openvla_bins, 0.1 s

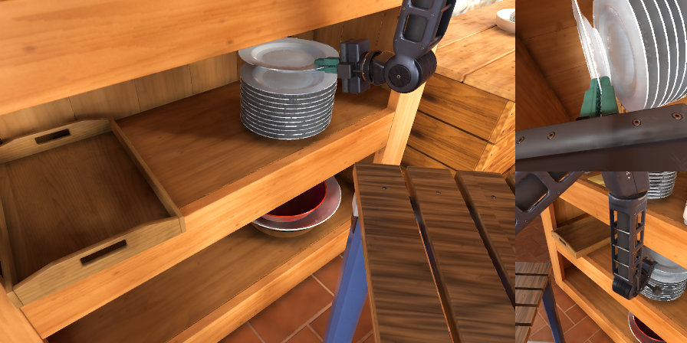R 154 -261 899, -69 -24 69, 17 87 46, 4. Camera 567, 1 -78 -63

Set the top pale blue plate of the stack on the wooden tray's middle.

128 128 128 128 128 128 0
